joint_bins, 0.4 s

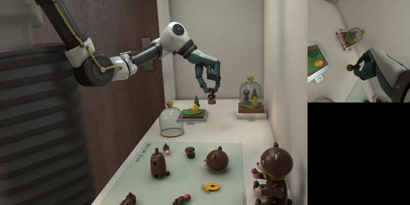R joints 16 8 87 -27 -80 26, 482 -386 132, -18 -29 -94, 83 -55 1, 8, tips 15 31 124, 16 64 125, 6 45 63, -10 42 56, -22 41 51. Torso joints 441. Base. Camera -344 -1029 371, 64 73 -25, 73 -67 -9

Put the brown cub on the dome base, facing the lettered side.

165 98 77 79 82 208 0 128 128 128 128 128 128 128 128 128 128 128 128 128 128 128 128 128 128 128
